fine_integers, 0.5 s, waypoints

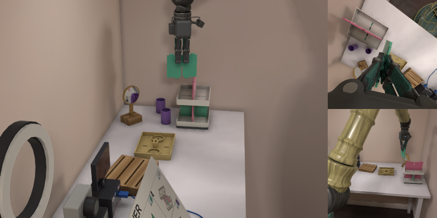R 773 -407 303, 0 0 -100, -44 90 0, 4. Base. Camera 280 1058 765, 33 -86 -40, -93 -36 0
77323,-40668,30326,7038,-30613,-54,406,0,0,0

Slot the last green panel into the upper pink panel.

75854,-50922,31715,3789,-31217,35,0,2,0,-3
